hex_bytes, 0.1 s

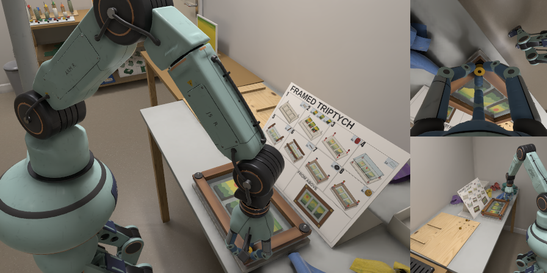R 96 602 378, 1 100 0, -67 1 74, 19, tips 0 -16 147, 16 9 147, -15 9 147. Base. Camera 1478, 0 59 81, 100 1 0

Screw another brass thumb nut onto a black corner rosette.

8058057FC7FB80DA43FC480081C7E27B57CE7DF8507CF7DD800800800
